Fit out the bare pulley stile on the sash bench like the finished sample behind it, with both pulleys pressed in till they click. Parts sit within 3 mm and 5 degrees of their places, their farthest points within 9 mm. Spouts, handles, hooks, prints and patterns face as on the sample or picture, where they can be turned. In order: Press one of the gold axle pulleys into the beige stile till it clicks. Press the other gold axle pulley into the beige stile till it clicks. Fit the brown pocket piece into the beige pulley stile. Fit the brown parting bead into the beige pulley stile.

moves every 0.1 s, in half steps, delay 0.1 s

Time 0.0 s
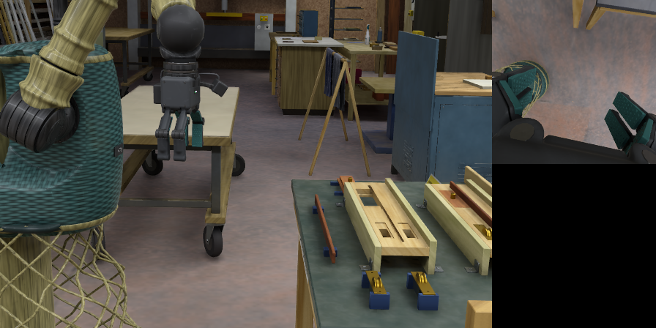C514 R464570564500600500479500402112e432459666

hold
B502500505
B508500519
R505500503 B516501536
B523501551
B527501560
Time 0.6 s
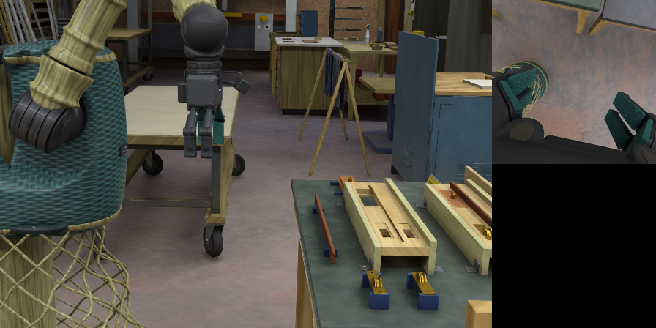C514 R485570574500600500489500401112e443459672

R502500502 B528502563
R498498502 B526502561
B523501552
B518501538
R493498497 B511500523
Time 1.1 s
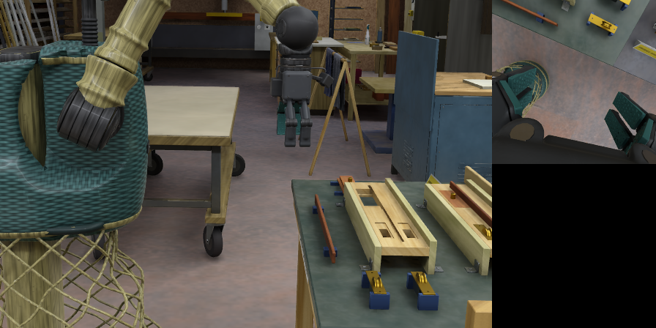C514 R525570601499600500509500400112e463459688

R495498495
R493496495
R495498497
hold
hold
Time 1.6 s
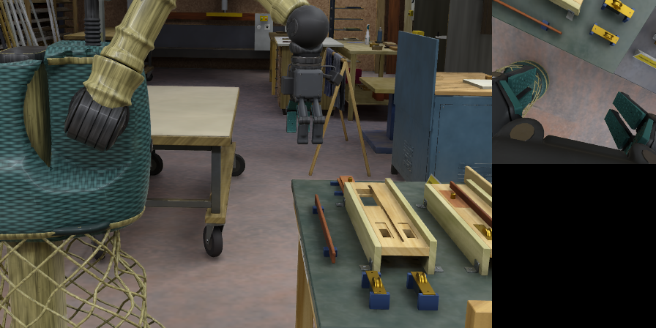C514 R527570602500600500510500401112e464459689

hold
hold
R504506499500500500460
R511514496500502500460
R520526490500512500460
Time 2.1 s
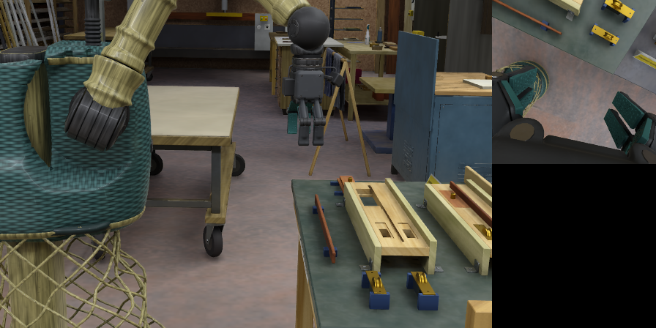C514 R527571602500600500510500400094e465459688

R527540484500522500460
R537554480500540500465e570540494
R546564476500558500500e587556499
R552570473500568500500e593566498
R553574471500572498500e591572496
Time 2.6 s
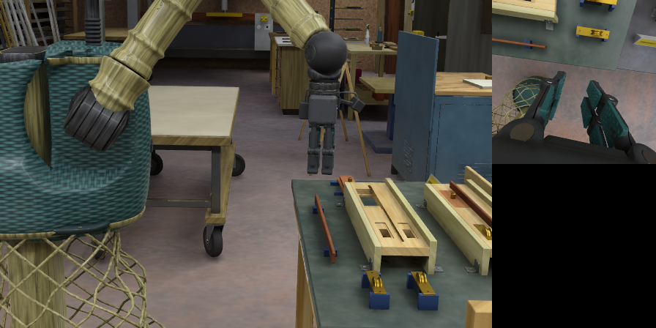C514 R538586596499600501468500405036e485471686

R553574469500572498500e589576494
R553574471500572498500
R551574471500572500500
R551574471500572500500e573584489
R553574471498574498500e570588492
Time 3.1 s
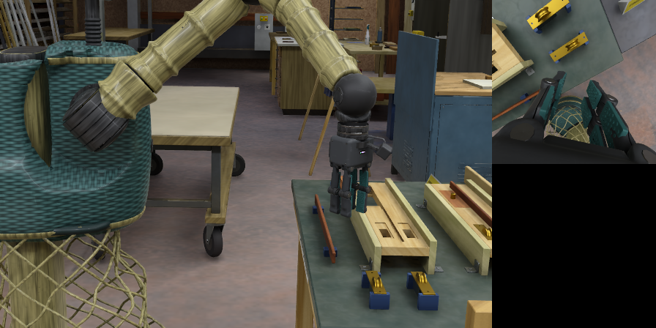C514 R553606588499600501416500446036e507493683

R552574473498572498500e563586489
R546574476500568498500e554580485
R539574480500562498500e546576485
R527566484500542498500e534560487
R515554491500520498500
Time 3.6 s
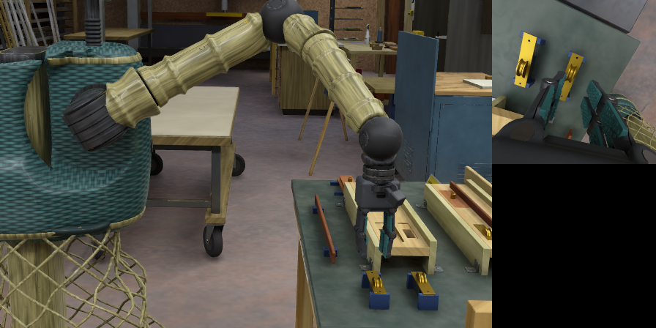C514 R564626581500600501400500501036e521514679

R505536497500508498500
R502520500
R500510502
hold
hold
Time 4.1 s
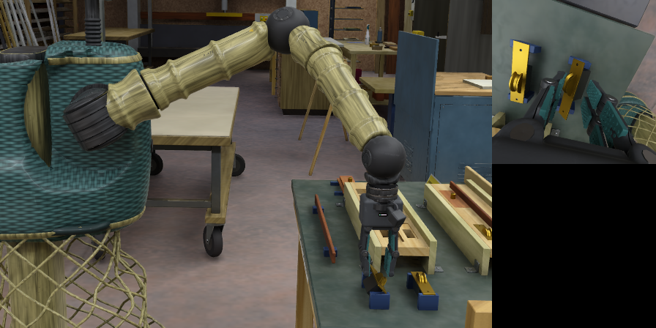C514 R565632581500600500400500504036e523517677

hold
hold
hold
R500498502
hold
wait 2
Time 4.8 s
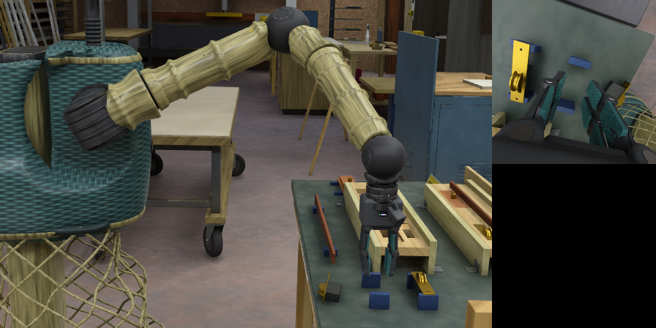C514 R565632581500600500400500504036e523517677

R492498502498500500526
R482500504498502502500
R467500507501508504500
R453500509501512506500e498500519
R437502513500516510500
R429506514498518513500
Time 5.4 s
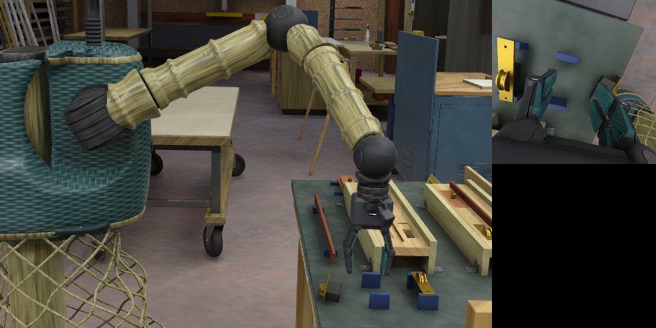C514 R557632583497600500401497511062e522517681

R433510511500518510500
R445512509500514508500e501508514
R466514505e504512509
R486514503500502502500e505512503
R496508501e502504498
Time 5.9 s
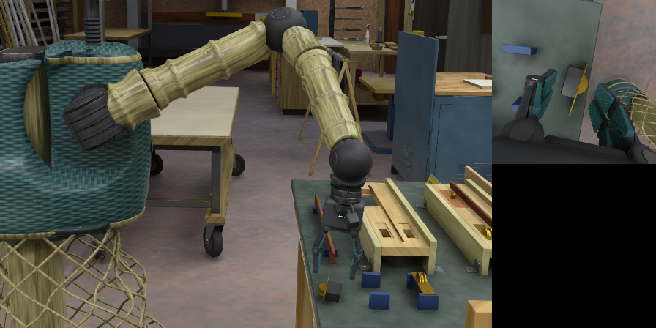C514 R543635585490600501403490522062e522518685

hold
hold
hold
hold
hold
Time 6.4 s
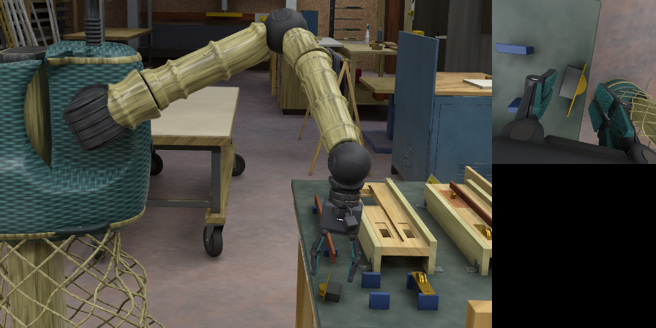C514 R543636585490599501403490522062e522518684

R498504500500500500496
R496512503500502498500
R496522503497502495500
R496530501496502491500
R494534501
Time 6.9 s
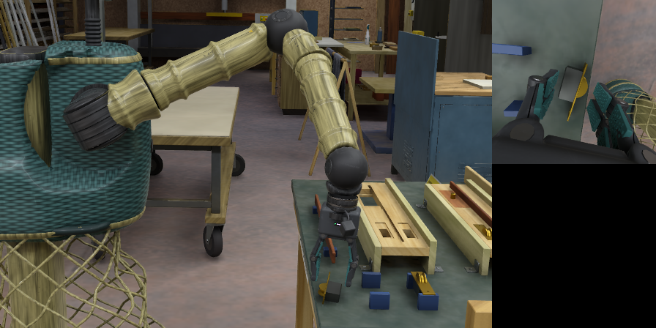C514 R542641585494600499403494524058e523519683

R496534501e509514492
R498524500e507516496
R500516502e505512497
Re502504498
hold
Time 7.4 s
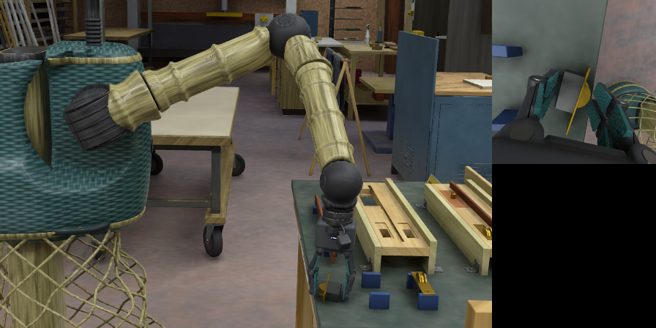C514 R542647585495600499403495524059e524521682

hold
R500500500500500498460
R498500500500500498460
R498498500500500500460
R500498500500500500490
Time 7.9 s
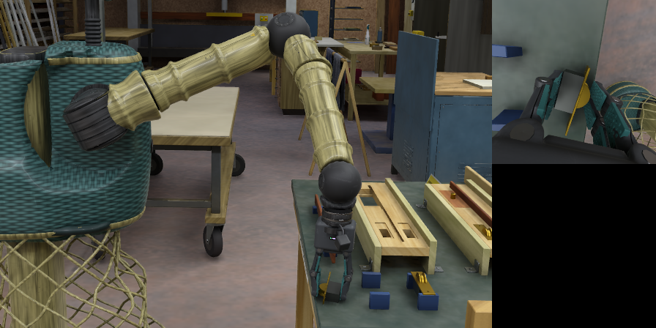C514 R542647585495600499403496524046e524521682

R500500500500500500490
R500500502500500500490
hold
hold
R498498500
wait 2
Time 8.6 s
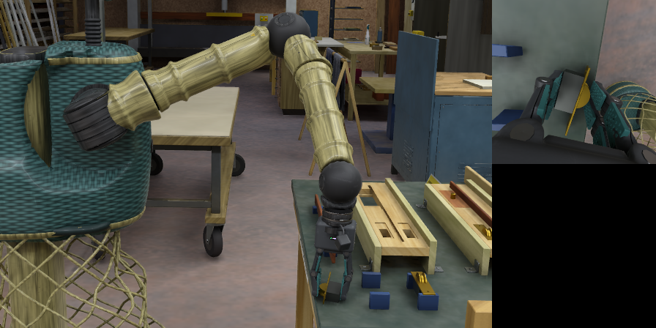C514 R542647585495600499403496524046e524521682

hold
R500492500
R500484500
R502470502e494490509
R508458500500498502500e493488514
R524452497505496513500e502506508
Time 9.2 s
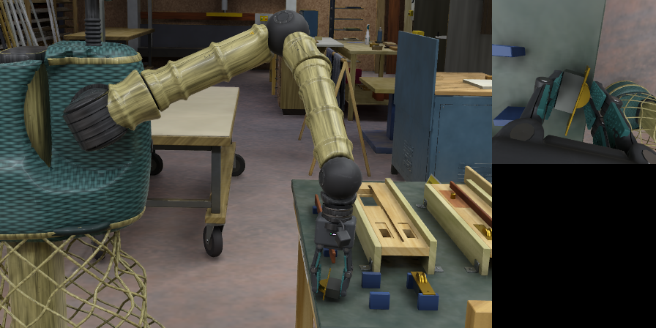C514 R542642585495600499403496524046e522518684

R538454494508492529500
R555470491509488547500
R567484489512486559500e543594459
R571498486511484563500e545612442
R569510486508484560500e540616433
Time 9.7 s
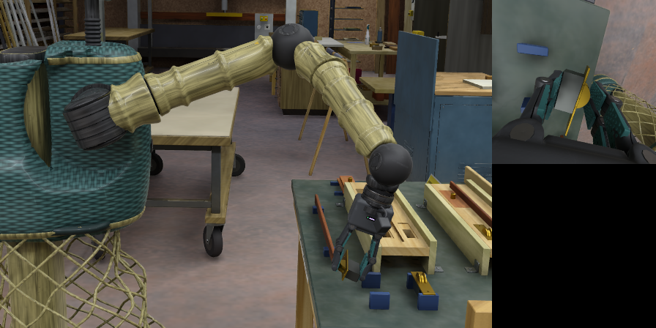C514 R556633583459591505410458512046e530537676

R555520489506488548500
R542524494503492536500
R524524495502494520500
R510522498
R502518500
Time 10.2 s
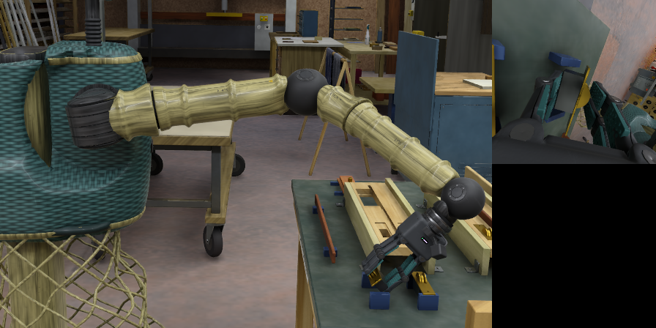C514 R568638581430571503429430503046e535556665

R500514502500500498510
R500508500500500500508
hold
hold
R498498502500500498514
